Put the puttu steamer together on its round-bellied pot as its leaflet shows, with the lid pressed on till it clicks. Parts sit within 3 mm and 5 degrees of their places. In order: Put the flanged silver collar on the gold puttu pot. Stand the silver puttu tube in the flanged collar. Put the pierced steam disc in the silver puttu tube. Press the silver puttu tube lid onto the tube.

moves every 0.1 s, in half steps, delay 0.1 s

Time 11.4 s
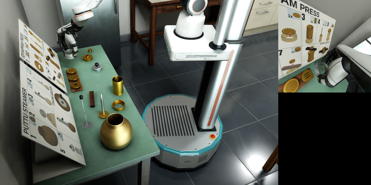C541 R403668531498600501421498561051t522529677i534601678m509601678r486560580l469559572e511541537

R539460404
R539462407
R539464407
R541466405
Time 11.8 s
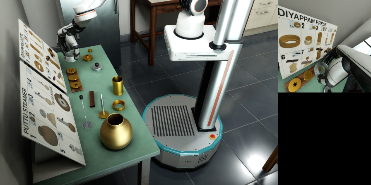C541 R411660510498600501421498562051t522529677i534601678m509601678r485561579l469560572e518537530

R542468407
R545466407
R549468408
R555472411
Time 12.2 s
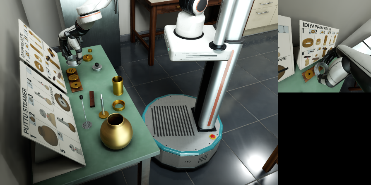C541 R420653489498600501421498562051t522529677i534601678m509601678r485561579l469560572e524536523

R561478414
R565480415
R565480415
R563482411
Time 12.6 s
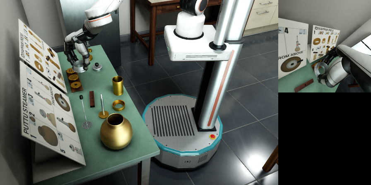C541 R433648470498600501421498562051t522529677i534601678m509601678r485561579l469560572e530535516

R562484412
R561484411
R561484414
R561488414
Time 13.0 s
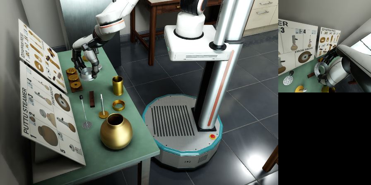C541 R446645451498600501421498562051t522529677i534601678m509601678r485561579l469560572e534537508

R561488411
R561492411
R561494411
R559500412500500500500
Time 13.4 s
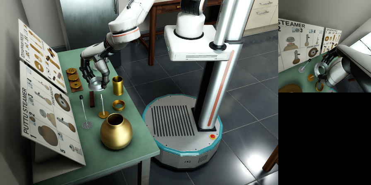C541 R459643431498600501421498562051t522529677i534601678m509601678r485561579l469560572e538542499

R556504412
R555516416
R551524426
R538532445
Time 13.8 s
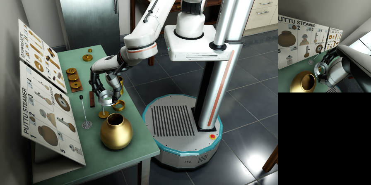C541 R471645412498600502421497562051t522529677i534601678m509601678r485561579l469560572e541553487

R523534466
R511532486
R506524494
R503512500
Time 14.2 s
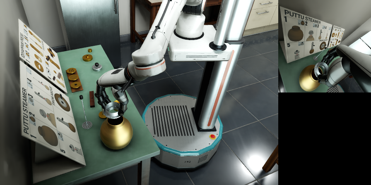C541 R475653405498600502421497562051t522529677i534601678m509601678r485561579l469560572e542562481

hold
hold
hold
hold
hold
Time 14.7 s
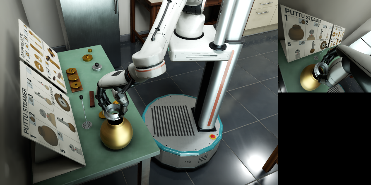C541 R475654405498600501421498562051t522529677i534601678m509601678r485561579l469560572e542562480

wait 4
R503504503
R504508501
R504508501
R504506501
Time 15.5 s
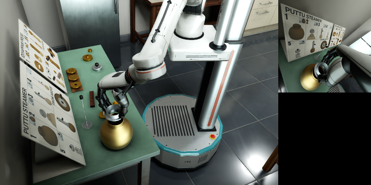C541 R476655404498600501421498562051t522529677i534601678m509601678r485561579l469560572e542562480

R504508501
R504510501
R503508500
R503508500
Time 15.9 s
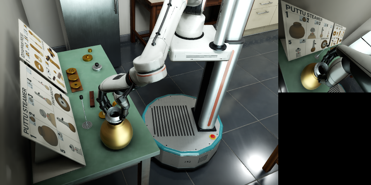C541 R476658404498600501421498562051t522529677i534601678m509601678r485561579l469560572e542563479

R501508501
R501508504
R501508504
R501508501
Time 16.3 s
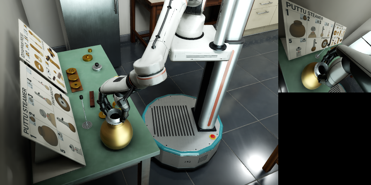C541 R476660404498600501421498562051t522529677i534601678m509601678r485561579l469560572e542564479

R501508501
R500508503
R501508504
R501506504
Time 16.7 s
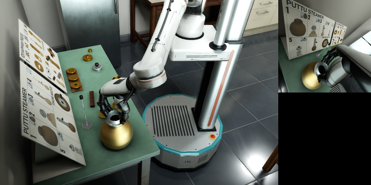C541 R476662404498600501421498562051t522529676i534601678m509601678r485561579l469560572e542565478

hold
hold
R501504501t501510499i499494499m500495499
R501502501t500499500i500499500m500499500
Ri500501500m500501500
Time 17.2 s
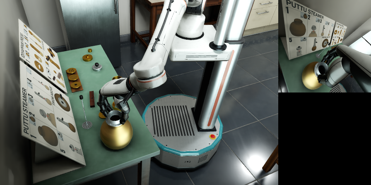C541 R476662404498600501421498562051t522528677i534601678m509602678r485561579l469560572e542565478

Rt500499500i500502500m500502500
Rt500499500i500502500m500503500
R503496503t500498500i500503500m500503500
R501478504t500492500i500509500m500510501r500497504l501498504
R499456507t500491500i500510500m500511501r501496505l500498504
R493434524t500495500m500507500r500500507l501497508
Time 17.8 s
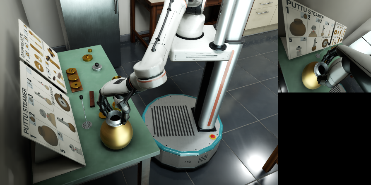C541 R476661404498600501421498562062t521524677i534607678m509607678r485560581l469559573e542565479

R485424547500504500500r500499505l500499505
R476428569500508500500l500500504
R469440585501508499500r500500503l501500502
R466452593501510499500r500500503l501500502
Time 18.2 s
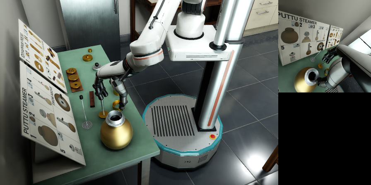C541 R473646413498600501423498564074t521518677i534614678m509614678r486557588l469556580e542553487

R465458600501512499500r500500503l501500502
R465464600503512500500r500500503l500500502
R465466600503514500500r500500503
R463470599503514500500l501499501
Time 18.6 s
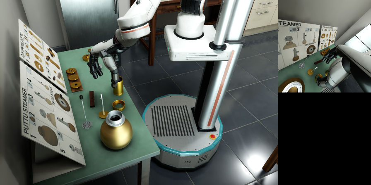C541 R466637434499600500428499569074t521518677i534614678m509614678r486558592l469556583e541540500

R463472602503514500500l501499501
R463476605503516500500
R462476603503516500500
R463478602503514500500
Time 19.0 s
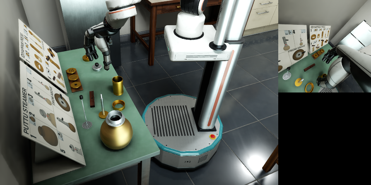C541 R458631456499600500436499577074t521518677i534614678m509614678r486557594l470555585e541532512

R463480605503514500500
R463484605501512501500
R462488603501512501500
R462496603503512500500
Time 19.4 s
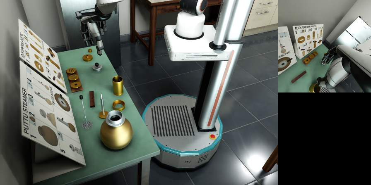C541 R449627478499600500444499583074t521518677i534614678m509614678r486557594l470555585e541527522

R462506603503512500500
R466524596501510501500
R471538586503508503500
R479544564
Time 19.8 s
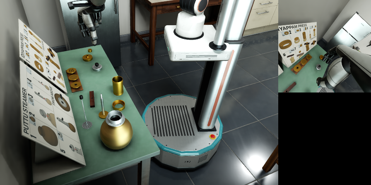C541 R441629500500600500451500587074t521519677i534614678m509614678r486557594l470555585e539525530

R487544541501502501500
R493536521501502501500
R499526510
R501512504
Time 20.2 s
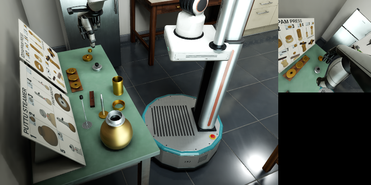C541 R438638509500600501453499588074t521519677i534614678m509614678r486557594l470555585e535526531

hold
hold
B499500500
B491505500
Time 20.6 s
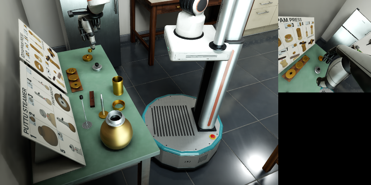C541 R438640510499600501453498588074t521519677i534614678m509614678r486557594l470555585e535527530

B479512500
B468517500
B466518500
B474514499
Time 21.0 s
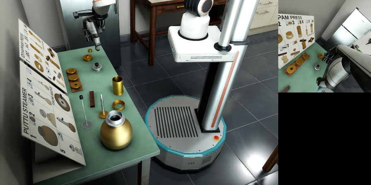C541 R446640506500600501453499588074t521519677i534614678m509614678r486557594l470555585e543527526

B489506500
hold
hold
hold
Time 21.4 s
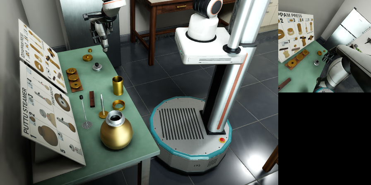C541 R453640502499600502453498588074t521519677i534614678m509614678r486557594l470555585e550527523

hold
hold
hold
R506500525500502500500t500497500i500503500m500503500
